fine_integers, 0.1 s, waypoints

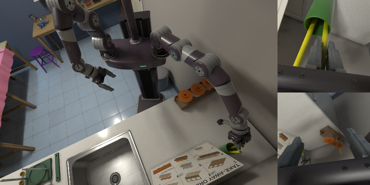R 289 -116 346, -5 53 -85, -100 -8 1, 94. L 574 614 164, 44 27 -85, -64 77 -9, 15. Base. Camera 723 231 998, -48 -22 -85, -12 98 -18
28850,-11650,34645,-19918,18340,5846,9394,57407,61371,16389,-9130,24355,1373,1509,0,0,0

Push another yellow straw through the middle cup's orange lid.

28869,-11633,34641,-19784,18394,5922,9394,57344,61352,16331,-9124,24380,1446,1264,-6,-15,-2
